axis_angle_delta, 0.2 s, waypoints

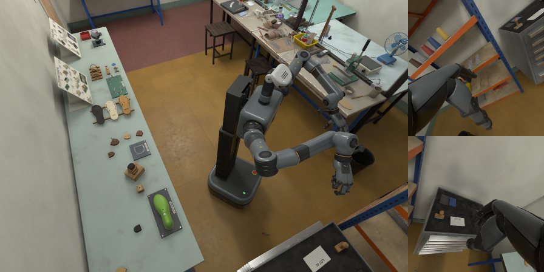R 532 -289 1220, 3 -9 -100, 48 -87 9, 42, tips 16 18 124, 26 76 125, 6 76 125, -13 40 67. L 504 231 1015, 16 -7 -98, -89 42 -17, 96, tips 17 13 122, 29 -106 123, 6 -107 125, -18 -107 121. Base. Camera 216 -950 2168, -30 50 -81, 86 51 0

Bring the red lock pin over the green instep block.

right position: 0.1 -0.1 -0.1; rotation: 0.84 -0.45 -0.30 0.6; gripper: 4.2; thumb: 0.0 0.0 0.0; index: 0.0 0.0 0.0; middle: 0.0 0.0 0.0; ring: 0.0 0.0 0.0
left position: 0.1 -0.2 0.0; rotation: 0.46 0.70 0.55 0.3
base: 0.0 0.0 -6.7
